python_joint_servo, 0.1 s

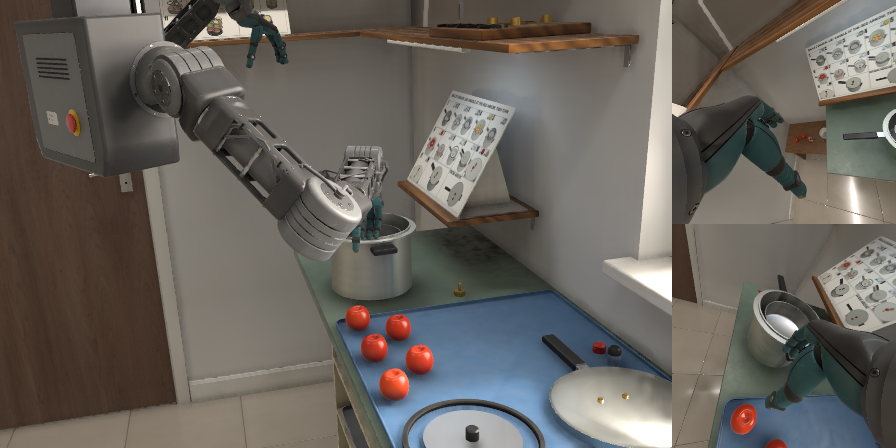R joints 5 54 -25 120 53 -58 5, 438 -218 196, -8 7 -99, 82 57 -3, 76, tips 15 2 125, 21 93 126, 4 93 125, -12 93 122. L joints 72 46 -39 103 57 -102 37, 579 264 562, 0 0 -100, -100 0 0, 96, tips 15 12 123, 21 -106 124, 4 -106 125, -13 -107 122. Torso joints 564. Base. Camera -531 -1239 687, 63 71 -31, 74 -67 -6
right.servo_j([0.087, 0.939, -0.439, 2.091, 0.922, -1.013, 0.091])
right.gripper.move(0.076)
right.move_thumb(0.015, 0.002, 0.125)
right.move_index(0.021, 0.093, 0.126)
right.move_middle(0.004, 0.093, 0.125)
right.move_ring(-0.012, 0.093, 0.122)
left.servo_j([1.263, 0.807, -0.685, 1.804, 0.998, -1.775, 0.652])
left.gripper.move(0.096)
left.move_thumb(0.015, 0.012, 0.123)
left.move_index(0.021, -0.106, 0.124)
left.move_middle(0.004, -0.106, 0.125)
left.move_ring(-0.013, -0.107, 0.122)
torso.move(0.564)
base.move(0.000, 0.000, 0.000)

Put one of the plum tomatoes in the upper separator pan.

right.servo_j([-0.091, 0.953, -0.379, 2.097, 0.800, -0.884, 0.235])
right.move_thumb(0.015, 0.001, 0.125)
left.servo_j([1.263, 0.807, -0.686, 1.804, 0.997, -1.776, 0.651])
